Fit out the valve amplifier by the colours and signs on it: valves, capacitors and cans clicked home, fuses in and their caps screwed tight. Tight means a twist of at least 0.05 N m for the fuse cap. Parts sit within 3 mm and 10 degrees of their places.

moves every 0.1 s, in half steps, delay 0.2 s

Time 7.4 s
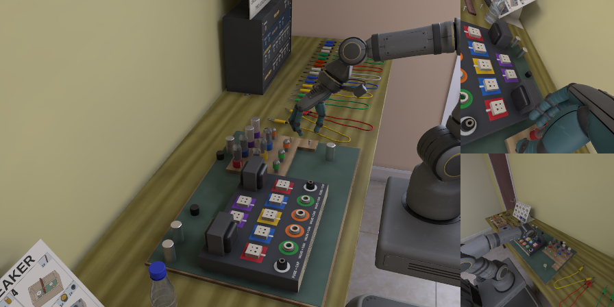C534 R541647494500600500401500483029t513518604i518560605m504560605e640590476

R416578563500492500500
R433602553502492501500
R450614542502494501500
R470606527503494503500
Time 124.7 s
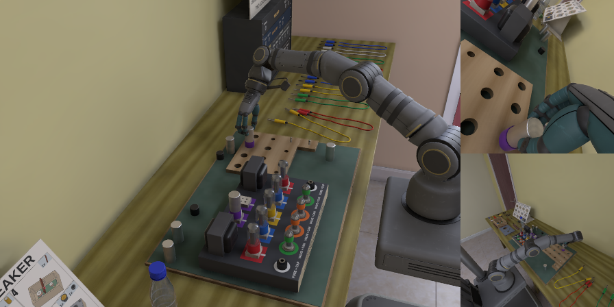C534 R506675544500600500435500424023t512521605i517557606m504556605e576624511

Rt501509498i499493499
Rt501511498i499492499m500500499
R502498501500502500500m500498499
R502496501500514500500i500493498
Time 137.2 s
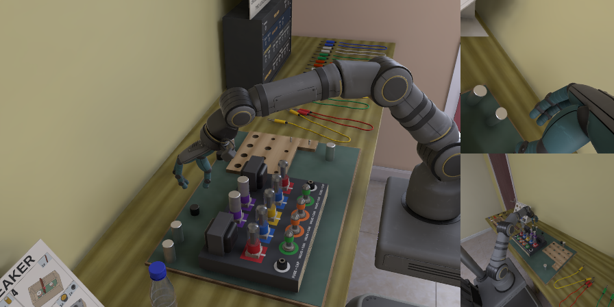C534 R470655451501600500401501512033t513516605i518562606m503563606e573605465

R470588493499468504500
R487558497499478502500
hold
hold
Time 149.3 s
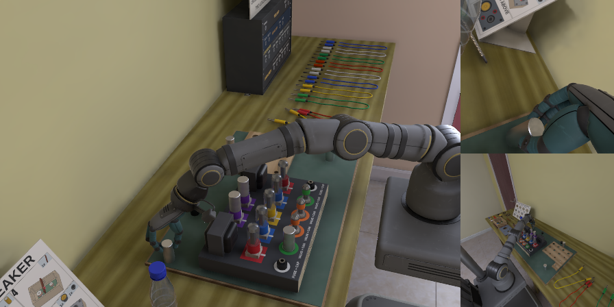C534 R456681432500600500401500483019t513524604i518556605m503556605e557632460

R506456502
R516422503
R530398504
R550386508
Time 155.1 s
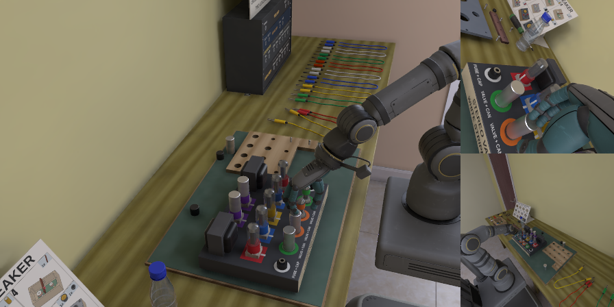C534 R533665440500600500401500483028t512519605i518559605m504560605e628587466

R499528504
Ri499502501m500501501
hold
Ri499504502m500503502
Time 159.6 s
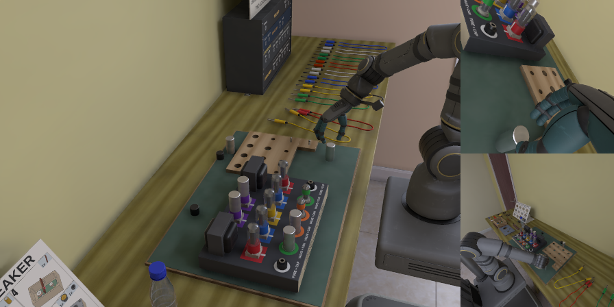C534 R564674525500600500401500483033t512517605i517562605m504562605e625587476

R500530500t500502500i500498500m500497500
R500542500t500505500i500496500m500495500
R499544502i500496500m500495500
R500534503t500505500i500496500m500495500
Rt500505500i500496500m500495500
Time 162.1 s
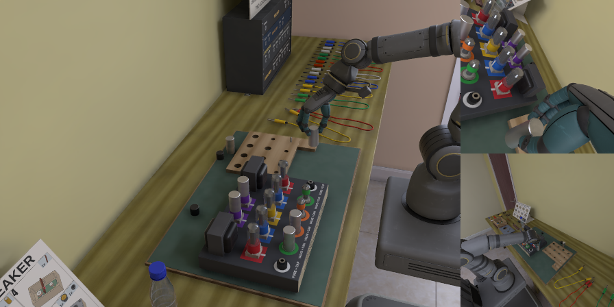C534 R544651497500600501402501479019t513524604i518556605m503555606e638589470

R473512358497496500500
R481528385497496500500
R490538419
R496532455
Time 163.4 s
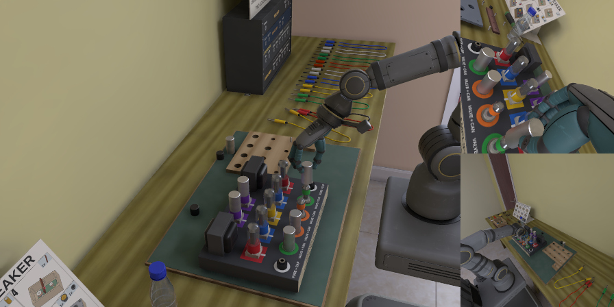C534 R538655466500600500403500475019t513524604i518556605m503555606e638589468

R499516502
R499520502
R500526503
R500532503
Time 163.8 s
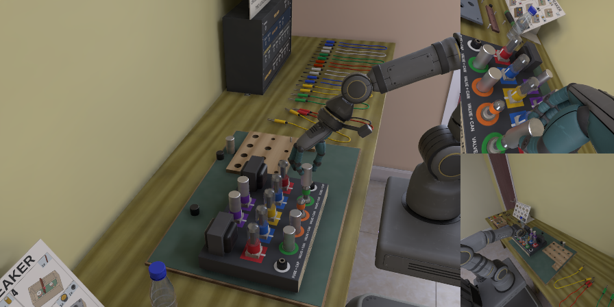C534 R538657466498600501403498475019t513524604i518556605m503555606e638589468

R500536503t500509498i499493498
R499538502
R499536502
R499536502
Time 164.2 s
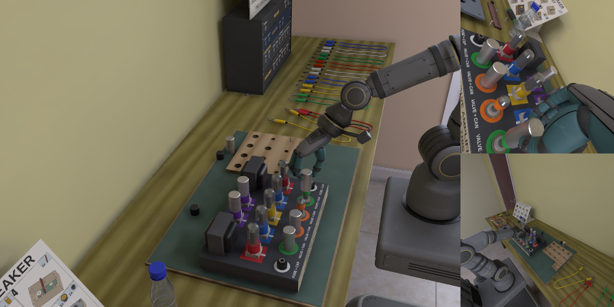C534 R538662466498600501403498475019t513524604i518555605m503555606e637589469

R500532503
R499528502502500501500
hold
hold
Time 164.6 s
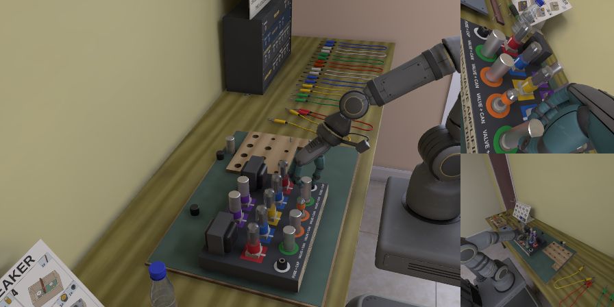C534 R538667466498600501403498475019t512523604i517555605m503555606e634588470

hold
hold
Rt500508498i500496499m500497499
R499500502t500503500i500499500m500499500
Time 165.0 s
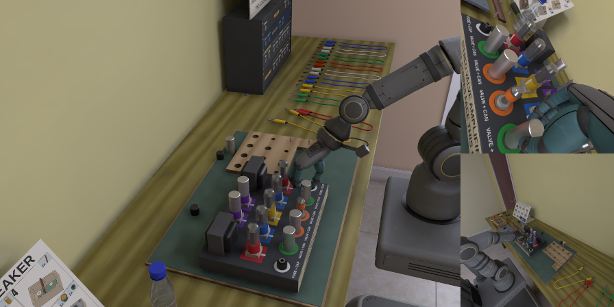C534 R538669466497600502403498475020t512522605i518555605m503555606e633588470

R499498502t500499500i500501500m500501500
Rt500499500i500501500
R499494502t500498500i500502500m500502500
R499490502498500499500t500498500i500503500m500503500
R499474502497500497500t500497500i500503500m500504500
R503462503497500495500m500504500
R518466507497500495500
R534480510i500501500
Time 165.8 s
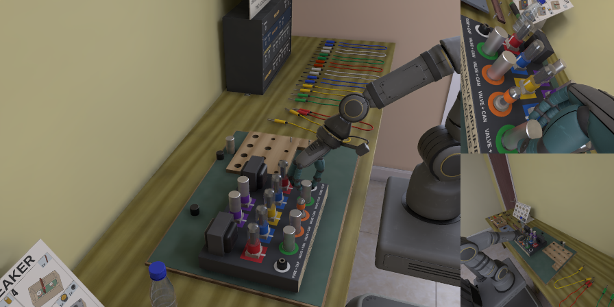C534 R538668466497600502403498475026t512520605i518558605m503558606e634588470

R532500511m500500499
R522512508
R509518505
R500520503
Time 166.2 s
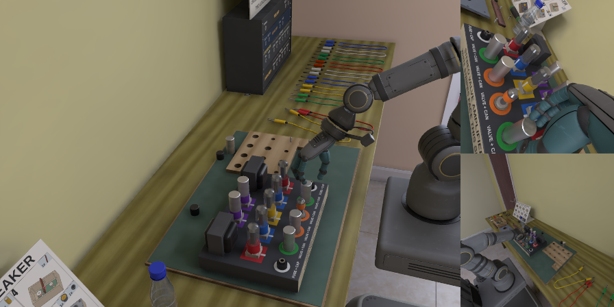C534 R541664467499600500403500475029t512518605i518560605m503561606e639590469

R500524503
R500528503
R500528503i500501501
Rm500501501
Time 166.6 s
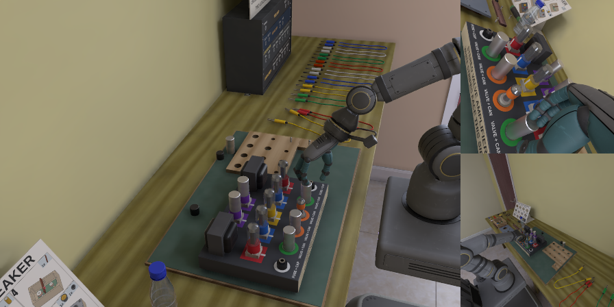C534 R542665467498600500403498475029t512518605i518559605m503560605e640590470

hold
Ri500503502m500502502
hold
Ri499504502m500503502
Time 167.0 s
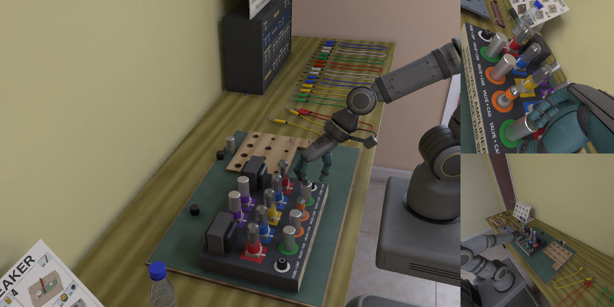C534 R542665467497600499403497475027t512518605i518558605m504558605e640590470

R503524503t501498500i499507502m500506502
R503506503
R499482507i499508502m500507502
R483452527i499508501m500506502
R462426552
R442422582i500499499m500499499
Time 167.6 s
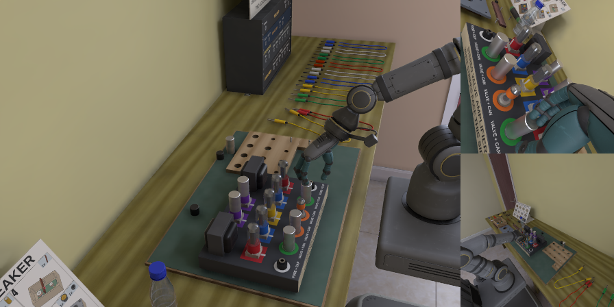C534 R542664467499600499403499475035t513516605i517564606m504564606e640590470

R427438603i501496499m500497499
R417464619
R412484625m500498499
R410500628i500499500
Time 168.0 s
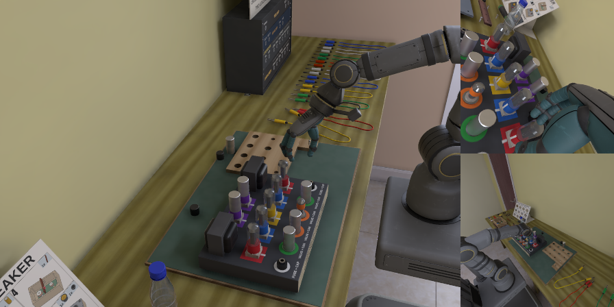C534 R534653479500600500403500475035t513516605i518564606m504563606e634588470

R410508628
R411514629
R411518629
R412524627
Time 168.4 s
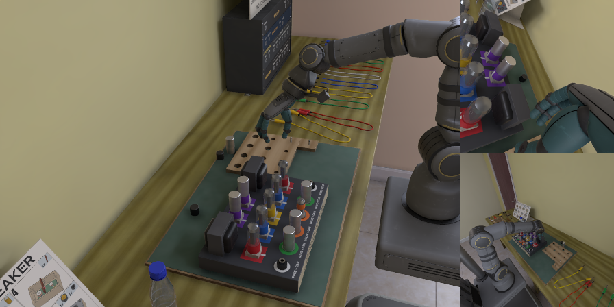C534 R520653499501600500403500475033t513516605i518562605m504562605e614587473

R411532626
R413540623
R415550622
R420562613
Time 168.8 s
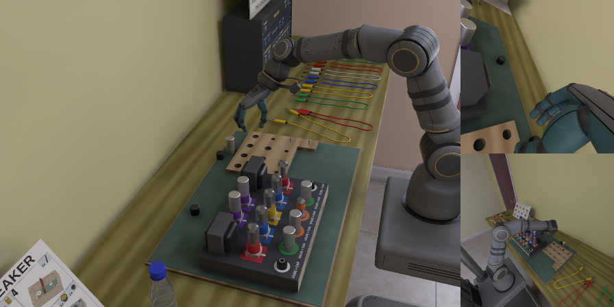C534 R506656519501600500403501475033t513516605i518562605m504562605e592592479

R429574602
R447578576
R468574548
R482552524
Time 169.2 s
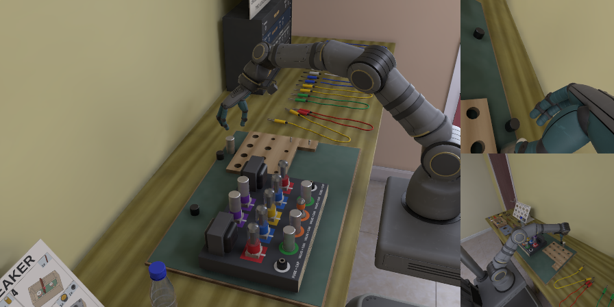C534 R493667537501600500403501475033t513516605i518562605m504562605e573611494

hold
hold
hold
hold
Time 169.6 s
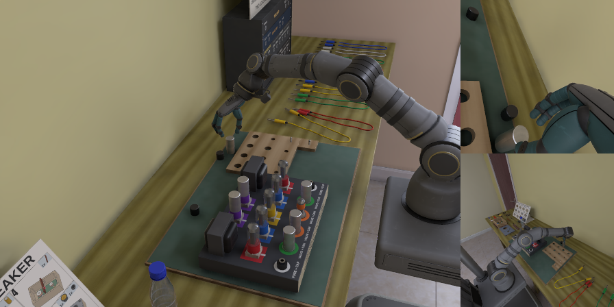C534 R490674540500600500403500475033t513516605i518562605m504562605e571615497

hold
hold
hold
R502498501
R503498500
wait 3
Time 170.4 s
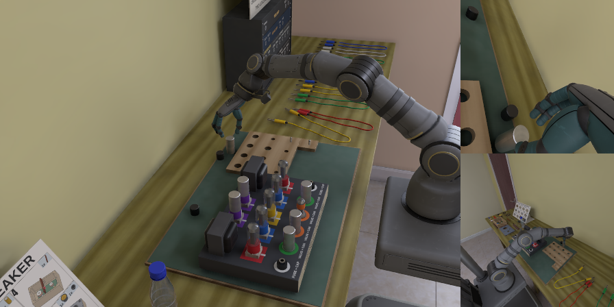C534 R491674540500600500403500475033t513516605i518562605m504562605e571615497

R500514500
R500528503t500503500i500497500m500498500
R500542503t500505500i500495500m500495500
R500544503i500495500
R502534501t500505500i500495500m500495500
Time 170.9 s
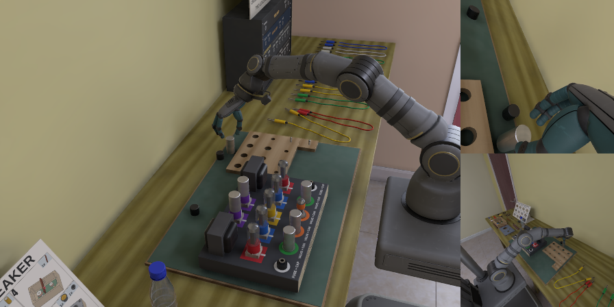C534 R491675540500600500403500475033t513516605i518562605m504562605e571615497

Rt500505500i500495500m500495500
Ri500494500
Rt499500500i500499500m500501500
R500502500t500505499i500497499m500500499
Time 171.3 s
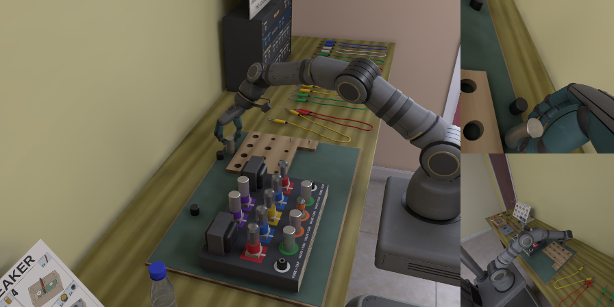C534 R491681541500600500403500475022t513521605i518556606m504556605e570617497

Rt500510497i499495498m500499499
Rt501512497i499493498m500497499
hold
R500498500t501507499i500495499m500498500
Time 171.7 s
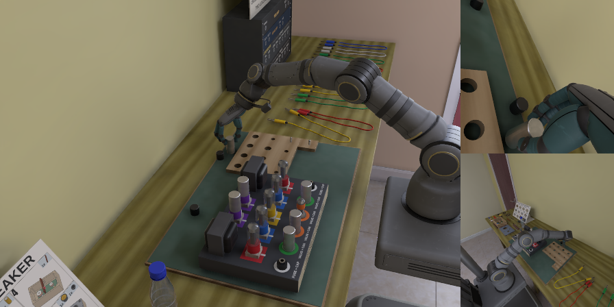C534 R491681540500600500403500475020t513522605i518555605m504556605e570617497

R501480498t501507498
R502456494t501508498i500494498m500497499
R511422478
R520400457
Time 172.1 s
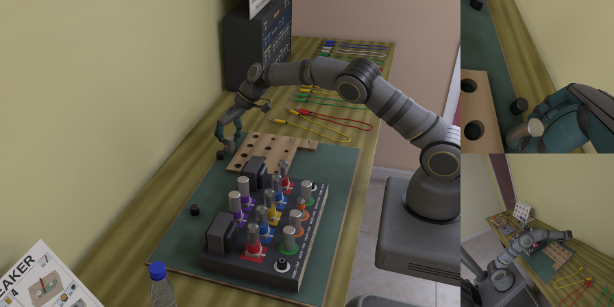C534 R491681540500600500403500475020t513523605i518555606m503556605e571617497

R533392432
R544396412
R553408396t501510497i500493498
R556420385
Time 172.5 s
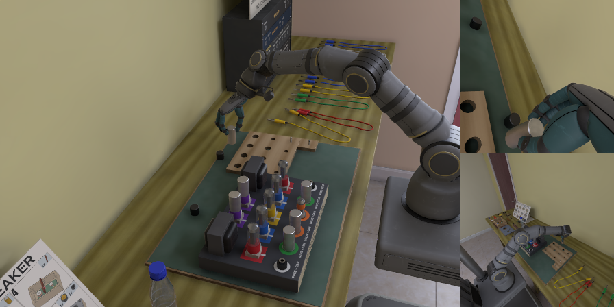C534 R493668535500600500403500475020t513523604i518555605m503555605e575609492

R560434378
R561444374
R563454371i499493498
R564462369
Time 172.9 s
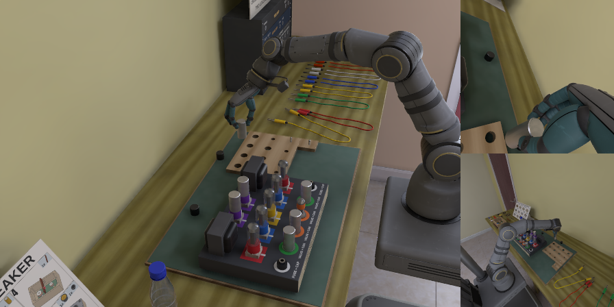C534 R502653516499600500403500475019t513523604i518555605m503555605e592593478

R566470367
R565476365
R565482365
R565488365
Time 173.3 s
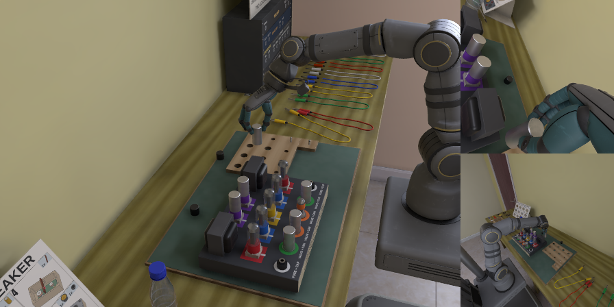C534 R513647495499600500403500475019t513523604i518555605m503555605e610587473

R567496366
R566506367
R563520371
R558534380
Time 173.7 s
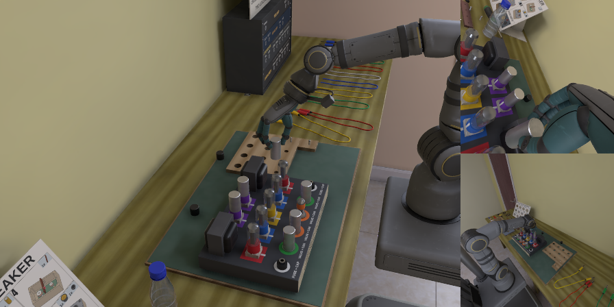C534 R522646476499600500403500475019t513523604i518555605m503555605e622586472

R545546408
R530550439
R516540469
hold
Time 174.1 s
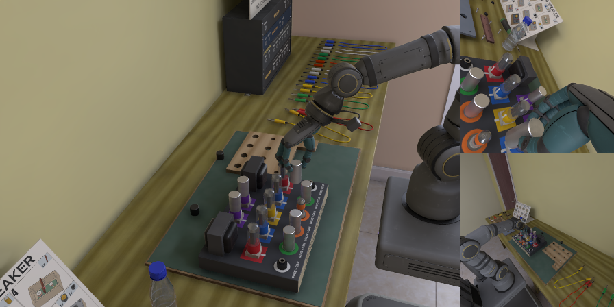C534 R532651455499600501403500475019t513523604i518555605m503555605e633588470

hold
hold
hold
hold
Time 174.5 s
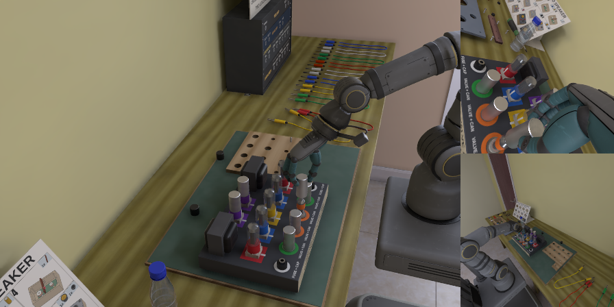C534 R533655453500600500403500475019t513523604i518555605m503555605e633588470

hold
hold
hold
R497500503
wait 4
R499506502
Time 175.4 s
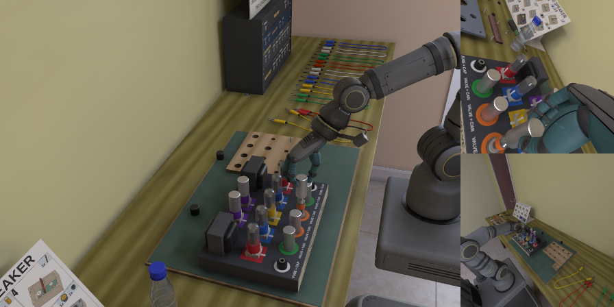C534 R533655453500600500403500475019t513523604i518555605m503555605e633588470

R500512500500500503500
R500520500
R502524501
R500530503
R499534502
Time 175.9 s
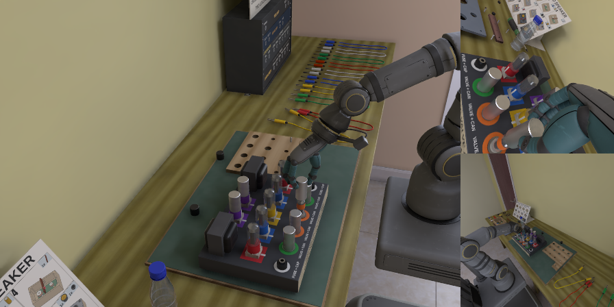C534 R533657453499600500403499475019t513523604i518555605m503555605e633588470

R499536502
R499536502
R500536503
R500536503
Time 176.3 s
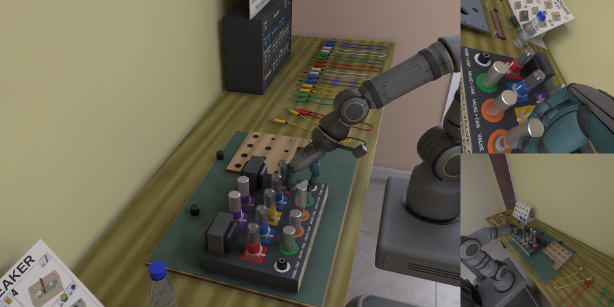C534 R533662453499600500403499475019t513523604i518555605m503555605e631587471

R499532502
R499528502
R499518502
hold
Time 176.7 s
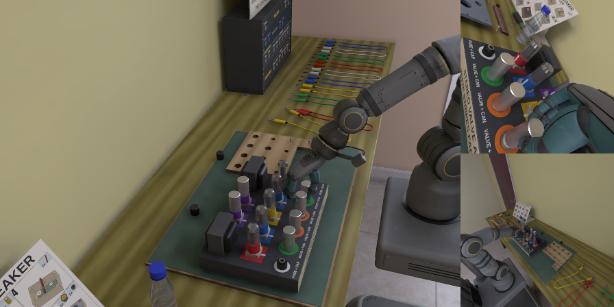C534 R533668453499600500403499475019t513523604i518555605m503555605e628587471

hold
hold
Rt501507499i500495499
R499498502t500502500i500498500m500499500
Rt500499500i500501500m500501500
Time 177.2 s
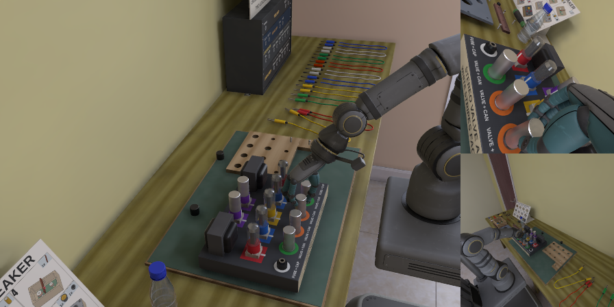C534 R533669453498600500403499475019t513523604i518555605m503555605e627587471

R500496500t500499500i500501500m500502500
R500494500t500498500i500502500m500502500
R499490502t500498500i500503500m500503500
R499474502500500497500
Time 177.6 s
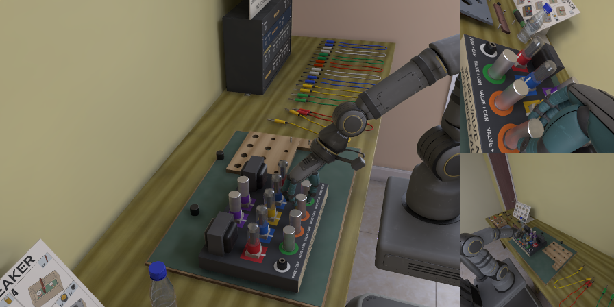C534 R533669453499600500403499475023t513521604i518556605m503556605e627587471

R503462503m500502500
R518464507t500499500i500501500
R535480511i500501500m500501500
R532500511t500499500
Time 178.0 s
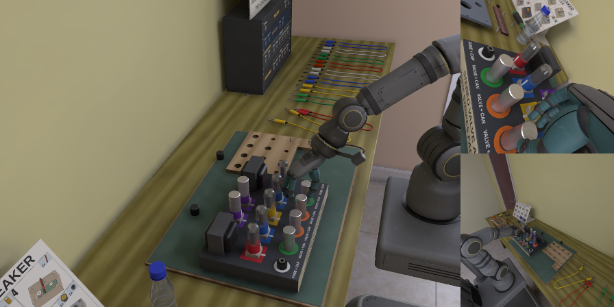C534 R534665453500600500403500475027t513519604i518559605m503559605e630587471

R522512508
R507518504
R500520503
R500524503
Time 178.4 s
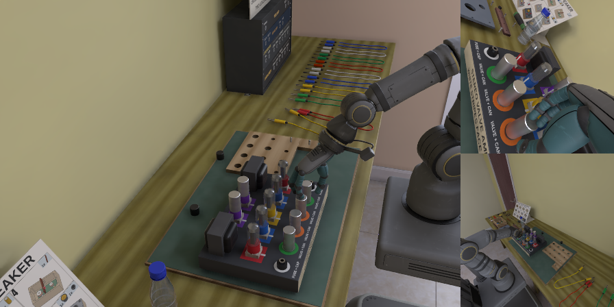C534 R538665454499600500403499475028t513519604i518560605m503560605e634588471

R499528504
R502528504m500501501
Ri499502501
Rm500503501
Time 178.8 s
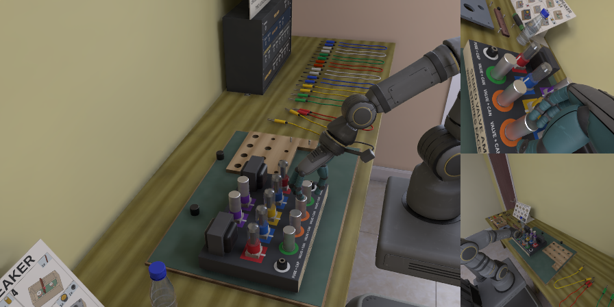C534 R537665454497600499403497475027t513519604i518559605m503559604e634588471

Ri499503501
Rm501503502
Ri499503502m501503502
Ri499503502m501503502
R503514503i499504502m501504502
R502490504m500504502
